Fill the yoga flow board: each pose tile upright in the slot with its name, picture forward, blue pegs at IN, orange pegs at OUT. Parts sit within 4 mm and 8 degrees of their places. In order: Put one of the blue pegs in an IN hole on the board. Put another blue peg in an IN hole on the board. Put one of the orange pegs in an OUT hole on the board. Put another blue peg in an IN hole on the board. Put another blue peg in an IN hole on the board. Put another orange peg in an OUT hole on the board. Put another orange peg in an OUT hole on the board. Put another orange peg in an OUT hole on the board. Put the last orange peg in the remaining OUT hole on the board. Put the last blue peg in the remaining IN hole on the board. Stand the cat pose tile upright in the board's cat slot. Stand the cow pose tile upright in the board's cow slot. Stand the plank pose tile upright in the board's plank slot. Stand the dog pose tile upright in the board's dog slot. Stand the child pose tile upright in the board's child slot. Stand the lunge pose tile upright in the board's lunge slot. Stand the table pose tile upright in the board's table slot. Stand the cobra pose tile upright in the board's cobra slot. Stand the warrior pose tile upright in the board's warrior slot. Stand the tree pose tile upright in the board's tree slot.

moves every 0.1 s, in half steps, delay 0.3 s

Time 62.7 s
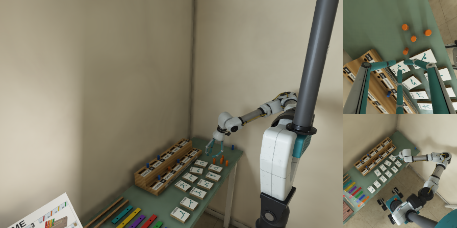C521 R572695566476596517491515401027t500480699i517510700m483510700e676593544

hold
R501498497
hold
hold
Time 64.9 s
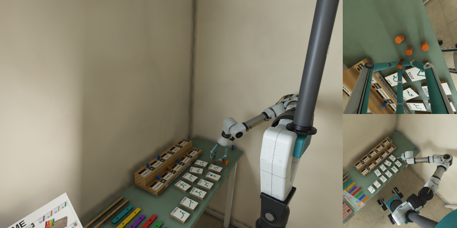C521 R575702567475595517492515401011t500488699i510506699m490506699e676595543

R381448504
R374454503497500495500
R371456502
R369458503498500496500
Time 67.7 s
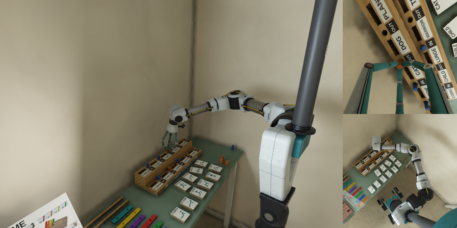C521 R495686570482598513493512401011t500488699i510506699m489506699e596591544

hold
hold
R501498497t500507498i491494497m511494496
Rt500502499i497498499m504498499
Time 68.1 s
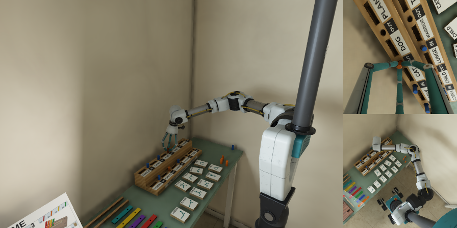C521 R495687570482598513493512401011t500488699i510506699m489506699e596592544

R501500497t500499500i500501500m499500500
Rt500499500i501501500
R501498497t500498500i501501500m498501500
R501494497t500498500i502501500m498501500
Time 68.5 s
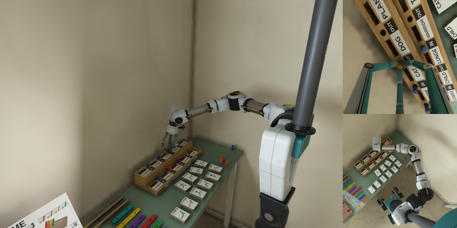C521 R495687570482598513493512401014t500486699i511506699m488506700e596592544

R501478497t500495500i505502500m495503500
R503458496i505502500
R510430497501500502500
R525412495i502501500e533452514
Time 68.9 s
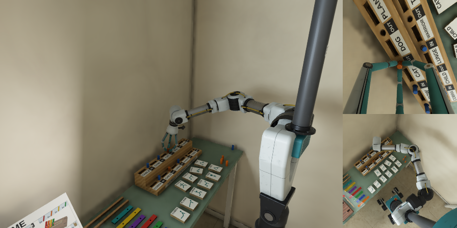C521 R495687571482598513493512401020t500483699i513508699m485508700e596592544

R556414499501500502500
R590432501501500502500
R614468503501500502500
R625500504501500502500
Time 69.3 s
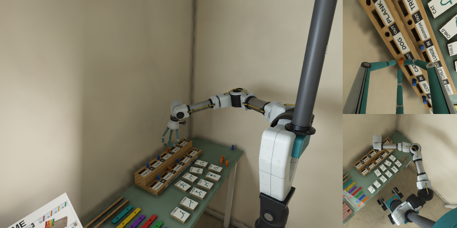C521 R498674571481597513493512401027t500481699i517510699m482510700e602585547

R630524504501500502500
R629534502501500502500e629514514
R631538501501500502500e629516506
R631540501501500502500e625516499
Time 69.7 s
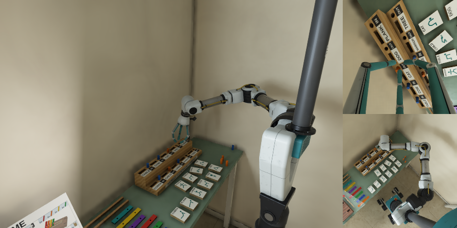C521 R518672572480597514492513401027t500481699i517510699m482510700e623583552

R629540502501500502500
R630540504501500502500
R629540502501500502500
R630540504501500502500
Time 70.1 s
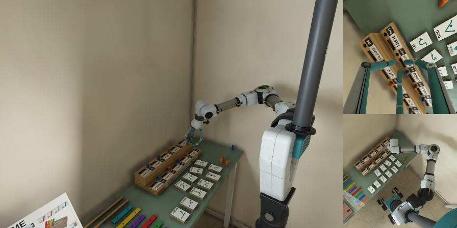C521 R539679573478596515492514401027t500481699i517510699m482510700e644586552

R627540503
R630540504501500502500
R629540502501500502500
R627540503
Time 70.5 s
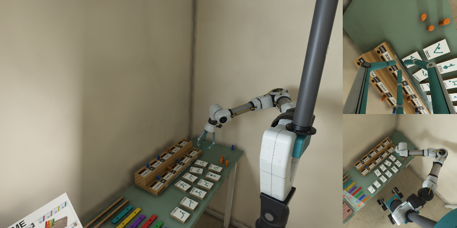C521 R561686574477596516492514401027t500481699i517510699m482510700e664590548

R617536502501500502500
R602530503501500502500
R575522500
R552514499501500502500
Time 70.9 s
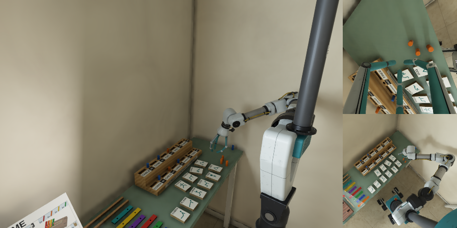C521 R582693575476596516492514401027t500481699i517510699m482510700e683592540

hold
R511502499
hold
R501498497
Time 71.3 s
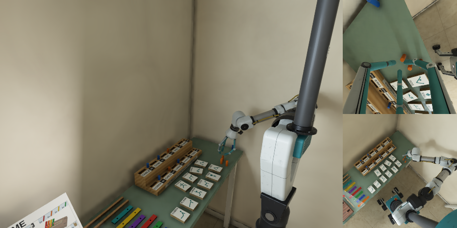C521 R592696576475595516492515401027t500481699i517510699m482510700e691593535

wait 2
R499510498502500499500
R499524498
R499534498
R502534499t500501501i498499500m503499500
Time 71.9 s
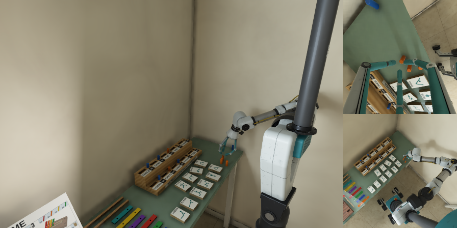C521 R593696576475595516492515401027t500481699i517510699m482510700e691593535

R501528497t500504501i496498500m505498500
R501520497i496498500m505497500
R501512497t500506500i496498500m505497500
Rt500506500i496498500m505497500
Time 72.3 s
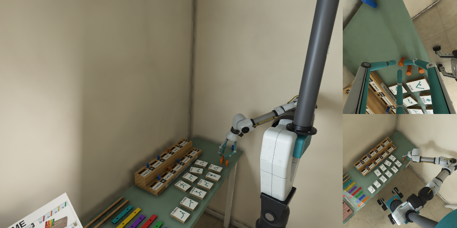C521 R592702576475595517492515402025t500481700i516509699m484509700e689594536

Rt500506500i496498500m505497500
Rt500503499i497498499m504498498
Rt500506497i492495497m509495496
Rt500510495i487492494m514492493
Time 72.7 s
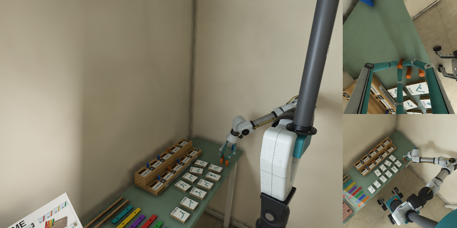C521 R593704576475595517492515402014t500487700i512507700m489506700e688594536

R496490497t500511496i486492494m515491494
R487474498499500498500
R466458500
R437450503498500496500e455488530
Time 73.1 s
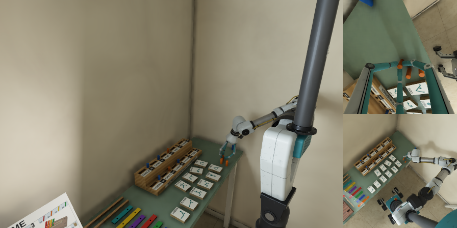C521 R593704576475595517492515402011t500489699i511507699m490506699e688594536

R407454506497500495500
R386462508497500495500
R372472509497500495500
R365478508497500495500
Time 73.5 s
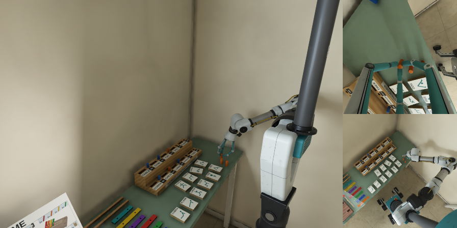C521 R586699576476596516492515401011t500489699i511506699m490506699e682593540

R363482509497500495500e360490545
R361484508497500495500e360490536
R363484509e360490527
R363486509498500496500
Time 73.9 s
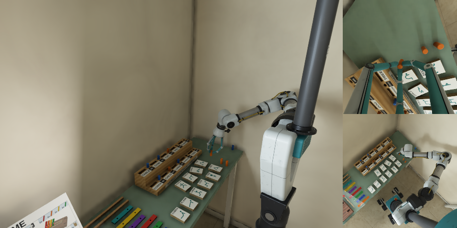C521 R566694578479597514492513401011t500489699i511506699m490506699e662591549

R370490508498500496500
R382496506497500495500
R408504503
R439510502
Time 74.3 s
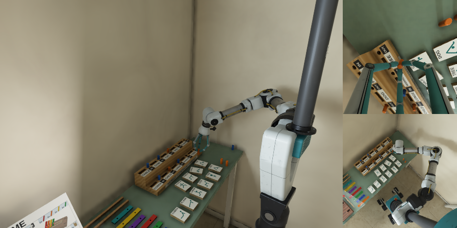C521 R543692580482598512493511401011t500489699i511506699m490506699e638590553

R468512500500500500500
hold
Rt500509497i485493494m515492494
hold
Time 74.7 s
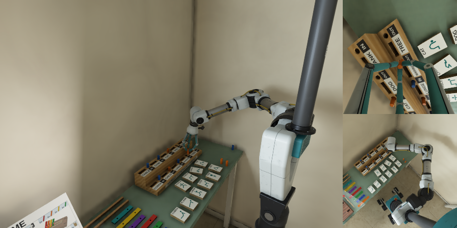C521 R529694581484598511493510401011t500489699i511506699m490506699e624591552

hold
hold
R501502497
R501508497
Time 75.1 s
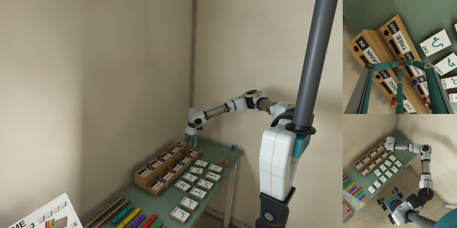C521 R528695581484598511493510401011t500489699i511507699m490506699e624592552

R501516497
R501522497
R501524497
R501522497
R501514497
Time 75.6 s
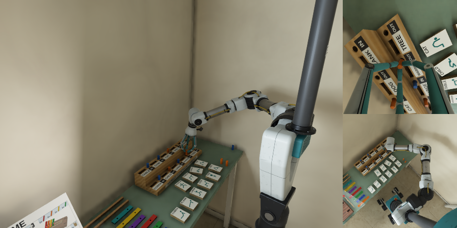C521 R528697581484598511493510401011t500489699i511507699m490506699e623593552

hold
hold
hold
R501498497t500507498i489495496m511495496
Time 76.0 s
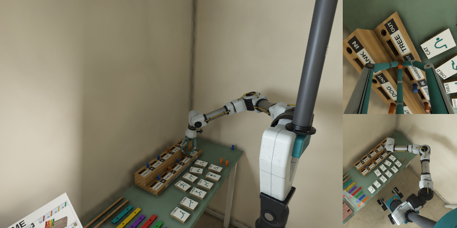C521 R528700581484598511493510401011t500489699i511507699m490506699e622595552

Rt500502500i496498499m504498499
Rt500499500i501500500m499500500
R501498497t500499500i501501500m499501500
Rt500498500i501501500m499501500
R501494497t500498500i502501500m498501500
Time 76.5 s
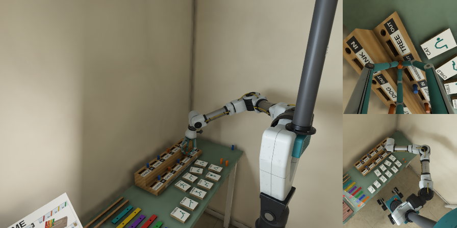C521 R528701581484598511493510401013t500488699i512507699m489506700e622595552

R501478497t500495500i504502500m495503500e503488501
R504458495t500495500e508476502
R520432491501500502500t500496500
R539416483
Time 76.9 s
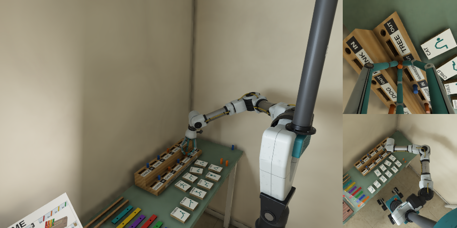C521 R528700581484598511493510401018t500485699i514508700m487508700e623594552

R572422474502500504500t500499500
R601440463502500504500
R623472457502500504500
R631494453502500504500e642498484
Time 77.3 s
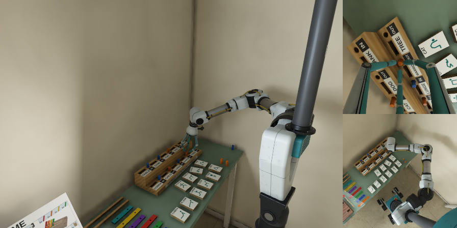C521 R531690580483598511493510401026t500481699i517510700m483510700e631588553

R634510453502500504500
R633516452502500504500
R633520452502500504500
R633520452502500504500
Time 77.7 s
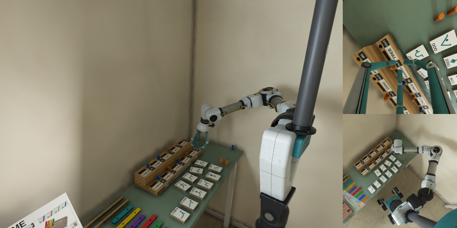C521 R551686574481597513492512401027t500480699i517510700m483510700e655587551

R634520453502500504500
R631522453503500505500
R620524457
R601526463502500504500
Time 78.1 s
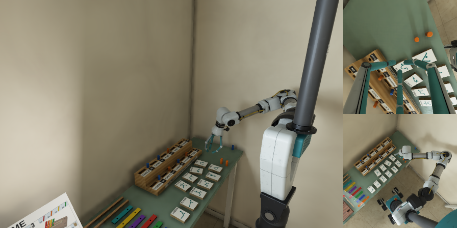C521 R573689567478597515492513401027t500480699i517510700m483510700e678591543

R570526473
R543524483501500502500
R520516491
R509508495
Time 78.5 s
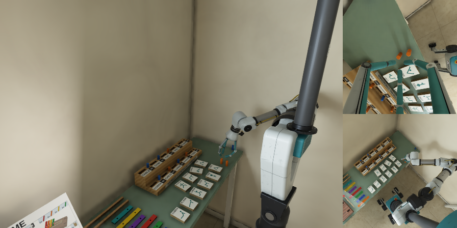C521 R592693561476596516492514401027t500480699i517510700m483510700e695592532

hold
hold
hold
hold
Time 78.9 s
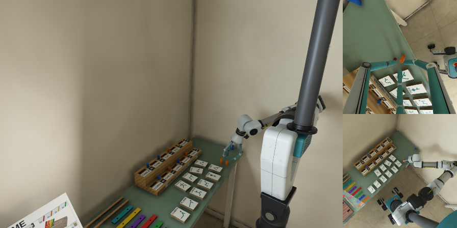C521 R596696559475596516492514401027t500480699i517510700m483510700e697592530

hold
hold
R497496499
hold
hold
R501498497
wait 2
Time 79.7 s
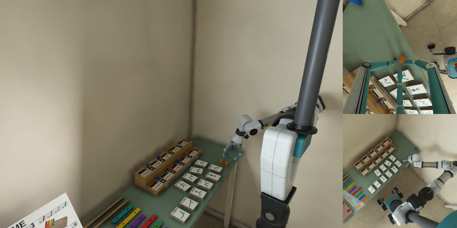C521 R596696560475596516492514401027t500480699i517510700m483510700e697592530

R501512497
R501526497503500501500
R501536497
R501536497t500503500i498498500m503498500
R499528498t500505500i496497500m505497500
R501520497t500505500i496497500m505497500
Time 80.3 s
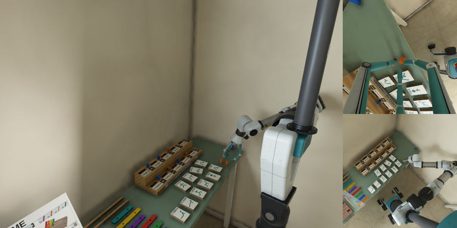C521 R596699560475595517492515401027t500480699i517510700m483510700e696593531

R501512497t500505500i495498500m505497500
Rt500505500i495498500m505497500
Rt500501500i499500500m501499500
Rt500503499i495496498m506496497
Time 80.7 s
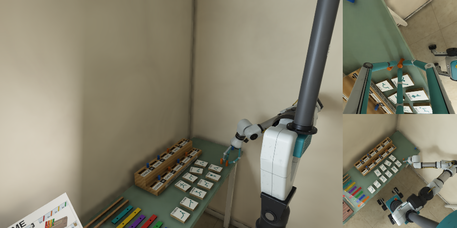C521 R596704560475595517492515402016t500485699i513507700m488507700e694593532

Rt500507497i490493496m512494495
Rt500511496i486492494m515492494
R498488496
R496472497i485492494
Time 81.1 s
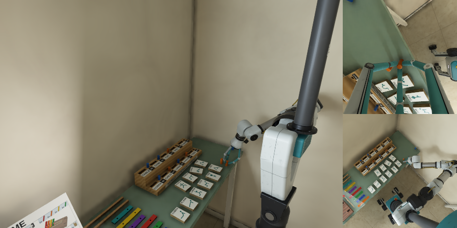C521 R596704560475595517492515402013t500487700i512506700m489506700e694593532

R486448503499500498500
R469426510
R443416520498500496500
R415424528498500496500
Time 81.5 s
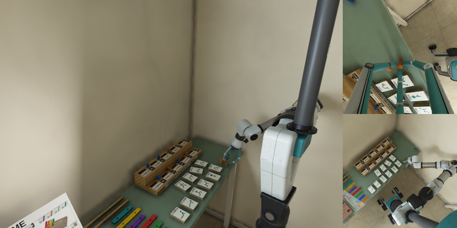C521 R596701560475595517491515402011t500488699i511506699m490506699e695593531

R395438537497500495500
R382456542e393486566
R376468543498500496500
R375474546498500496500
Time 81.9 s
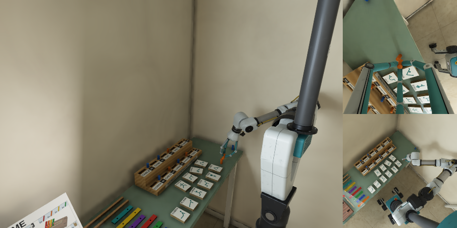C521 R586690564476596516492514401011t500488699i511506699m490506699e687592537

R373474547498500496500
R373476547
R372478545498500496500
R374480544e365488524
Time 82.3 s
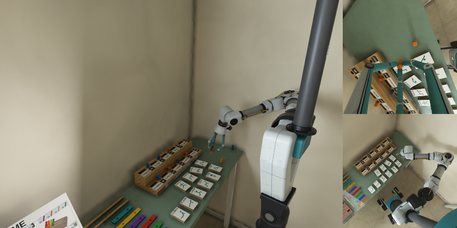C521 R566685571479597514492513401011t500488699i511506699m490506699e666589548

R374480544498500496500e363490516
R374478544e361488508
R374478544499500498500
R372478545501500497500
